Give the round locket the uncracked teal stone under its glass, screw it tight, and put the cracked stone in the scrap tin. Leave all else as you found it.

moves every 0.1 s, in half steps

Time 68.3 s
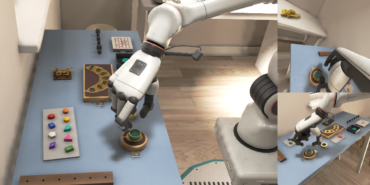C536 R509653429499600499440499420027t523533655i524600656m509562605r486557593l469556583e624565474

Rr500500502
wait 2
Rt501500501i499502503m500500501
Rt501492511i500512514m499501517
Rt501475521i502529521m498513545
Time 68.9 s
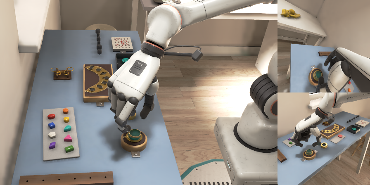C536 R509653429499600499440499420036t524528662i523609667m508561617r486557594l469556584e624565474

Rt500463519i507539516m498553565
Rt498462508i507529506m501582551
Ri508512501m502560525
Rt498489498i505506499m502533502
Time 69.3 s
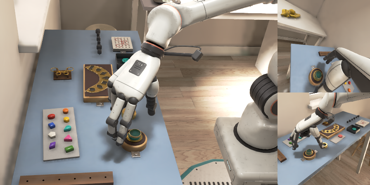C536 R509653429499600499440499420134t522486676i532645678m509638679r486557594l469556584e624565474

Rm501514499
hold
R500500506500498500500t500504501i500498500m500496500
R498500524500488500500t500510502i500492501m500488500
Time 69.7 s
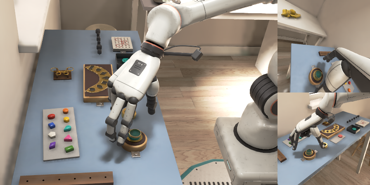C536 R509653430499600499441499419135t522487676i533642679m509644678r486557594l469556584e624565474

R495502543500474500500t500515501i500490500m500488500
R493502549500468500500t500513500m500489500
R494502545500466500500t500510500m500488500
R495502540501466498500t500510500i500495499m500488500
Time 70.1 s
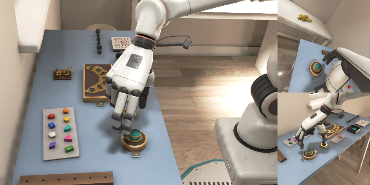C536 R508654439499600499462499407107t522503677i534635678m509628678r486557594l469556584e617565474

R496502539500466497500t500513500i500490500m500488500
R496502536500466497500i500489500m500488500
R496502536501466498500t500510500i500489500m500488500
R496502536501466498500t500510500i500489500m500495500
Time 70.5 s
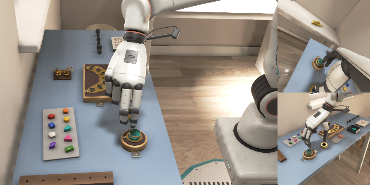C536 R507654447499600499487499401078t522517677i533620678m509613678r486557594l469556584e607566474

R496502539501466498500t500510500i500489500m500495500
R495502540503466497500t500502500i500490500m500496500
R495502540503468497500t500502500i500495500
R494504545501470498500t499500500i500499500m500499500
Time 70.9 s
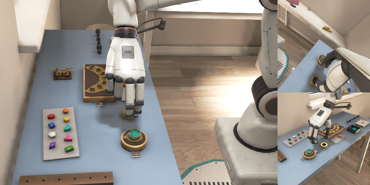C536 R506655455499600499512499401065t522523677i533609678m509608678r486557594l469556584e598568476

R495504546501472498500t500506499i500498499m500497499r500500498l501500499
R498502530501484498500t500500499i500499500m500499500r499500500l501499500
R499500510501494498500t500503500i500497500m500498500r500500499l501500500
Rt500499500i500499500m500501500r500500501l500500501
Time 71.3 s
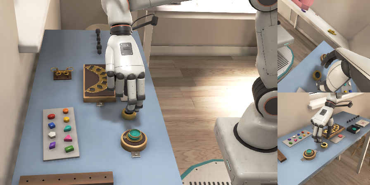C536 R505656460500600499523499403060t521526676i533607678m509607678r486557593l470556584e592570478

Rt500500501m500501500
R502502501i500501500
R503522500
R503544500
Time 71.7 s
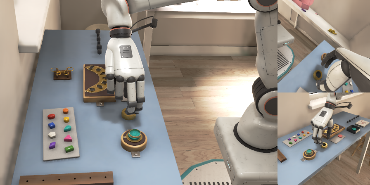C536 R505659460500600500523500403062t521525677i533608678m509608678r486557594l470556585e591570478

R503546500
R502538501
R502528501
R503522503
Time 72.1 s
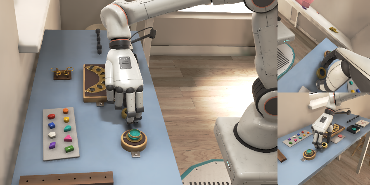C536 R505667460500600500523500403062t521525677i533608678m509608678r486557594l470556585e589571478

R503508500
hold
hold
R502502501t500504500i500497500m500498500
R502500501t500509500i500492500m500492500
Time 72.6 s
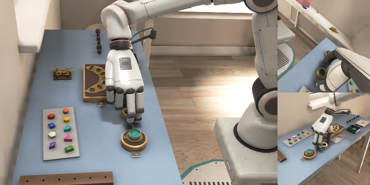C536 R505667460500600500523500403061t521525677i533607678m509607678r486557594l470556585e589571478

Rt500513500i500488500m500488500
Rt500513500i500488500m500488500
Rt500512499i500488500m500488500
Rt501507498i500498499m500498499r500500499
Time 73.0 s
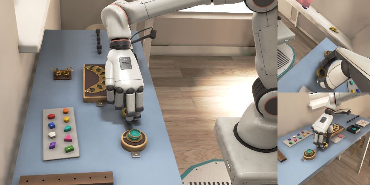C536 R505667461500600500523500403040t521534678i534595679m509595679r486557594l470556585e589571478

Rt502523493i499493497m500493496r500500496l501500497
Rt504538487i498486495m499486493
Rt504540486i497482494m499482492r500500496l501501496
R501498498t504539487i497479494m499480492r500500496l501501496
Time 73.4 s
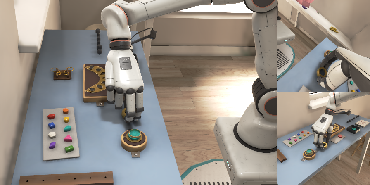C536 R505667461500600500523500403038t522538676i534596678m509596677r486557590l470556581e589571478

R501488498r500500496
R502474501r500501496l500501497
R502458501r500501496l500501497
R502448501
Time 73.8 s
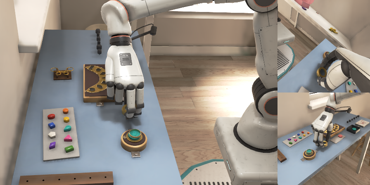C536 R505662460500600500523500403037t521537676i534595678m509596677r486558585l470558577e591570478

R502446501r500501496l500501497
R500450500
R503470500r499501497l500501497
hold
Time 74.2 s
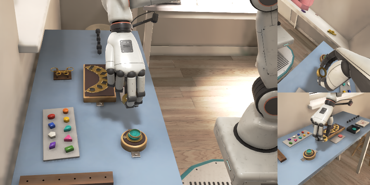C536 R505653460500600500523500403037t521537676i534595678m509596677r486558581l469559573e593570478

R502498501r499502499
hold
R501498496500498500500
R506500468500488500500
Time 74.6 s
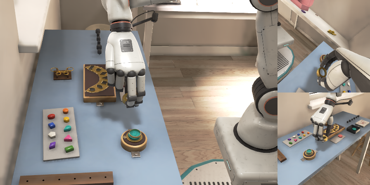C536 R505653460500600500523500403037t521537676i534595678m509596677r485560580l469559572e592570478

R509500440500476500500
R509498430500468500500
R511498431500464500500
R511498434500462500500
